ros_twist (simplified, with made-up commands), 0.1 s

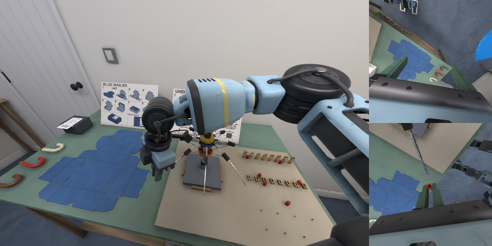R 417 20 1001, -9 16 -98, -92 -39 2, 11. L 371 466 1292, 0 0 -100, 0 100 0, 110. Base. Head -12 36. Camera 186 -19 1357, 79 -17 -59, -21 -98 0

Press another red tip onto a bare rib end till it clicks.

right_twist: {linear: {x: 0.019, y: -0.038, z: -0.057}, angular: {x: 0.00, y: 0.00, z: 0.00}}
right_gripper: {position: 0.006}
left_twist: {linear: {x: 0.000, y: 0.000, z: 0.000}, angular: {x: 0.00, y: 0.00, z: 0.00}}
left_gripper: {position: 0.110}
cmd_vel: {linear: {x: 0.000, y: 0.000}, angular: {z: 0.00}}
head: {pan: 0.00, tilt: 0.00}
